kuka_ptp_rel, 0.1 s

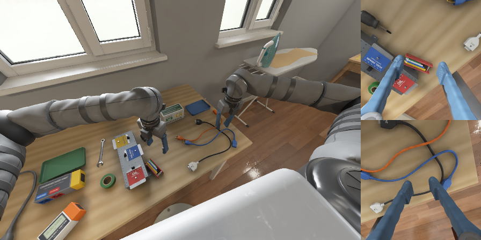R joints 84 77 -89 123 -127 104 -162, 406 -373 130, 0 0 -100, -8 -100 0, 33. L joints 86 16 -89 114 123 -112 87, 386 -21 149, 0 0 -100, -74 -67 0, 69. Camera 94 -26 625, 63 -22 -75, -33 -94 0

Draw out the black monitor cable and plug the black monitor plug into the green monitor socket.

R: PTP_REL {A1 -0.88, A2 0.73, A3 -0.46, A4 -0.47, A5 -0.05, A6 -1.69, A7 -1.64}
R: GRIP(32.2)
L: PTP_REL {A1 -0.28, A2 -2.02, A3 -0.58, A4 -0.65, A5 -0.40, A6 0.01, A7 -0.65}
L: GRIP(68.9)
